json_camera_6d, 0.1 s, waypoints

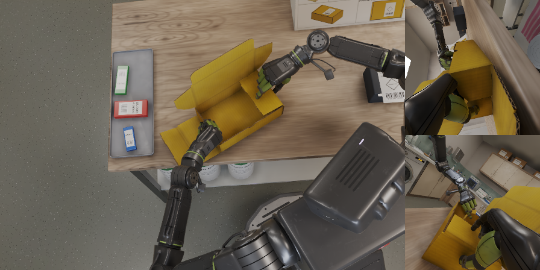R 201 -131 1338, -35 54 77, -79 27 -55, 40, tips 15 5 124, 15 77 126, 6 43 74, -10 40 66, -21 39 60. L 11 -36 1361, -19 -65 74, -91 40 11, 0, tips 13 -37 124, 17 -51 125, 6 -44 64, -10 -43 57, -22 -42 52. Base. Camera 2179, -10 -32 -94
{"right": {"position": [0.201, -0.131, 1.338], "rotation": [0.502, 0.800, -0.329, -0.789, 0.268, -0.553], "gripper": 0.040, "thumb": [0.015, 0.005, 0.124], "index": [0.015, 0.077, 0.126], "middle": [0.006, 0.043, 0.074], "ring": [-0.010, 0.040, 0.066], "little": [-0.021, 0.039, 0.060]}, "left": {"position": [0.011, -0.036, 1.361], "rotation": [0.369, 0.650, 0.665, -0.909, 0.400, 0.113], "gripper": 0.000, "thumb": [0.013, -0.037, 0.124], "index": [0.017, -0.051, 0.125], "middle": [0.006, -0.044, 0.064], "ring": [-0.010, -0.043, 0.057], "little": [-0.022, -0.042, 0.052]}, "base": [0.000, 0.000, 0.000]}

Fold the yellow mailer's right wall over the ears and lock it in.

{"right": {"position": [0.204, -0.132, 1.343], "rotation": [0.504, 0.800, -0.325, -0.798, 0.287, -0.530], "gripper": 0.036, "thumb": [0.015, 0.007, 0.124], "index": [0.015, 0.074, 0.126], "middle": [0.006, 0.043, 0.074], "ring": [-0.010, 0.040, 0.066], "little": [-0.021, 0.039, 0.059]}, "left": {"position": [0.012, -0.035, 1.371], "rotation": [0.353, 0.644, 0.679, -0.915, 0.389, 0.107], "gripper": 0.000, "thumb": [0.016, -0.045, 0.122], "index": [0.018, -0.044, 0.123], "middle": [0.006, -0.044, 0.063], "ring": [-0.010, -0.043, 0.057], "little": [-0.021, -0.040, 0.052]}, "base": [0.000, 0.000, -0.001]}
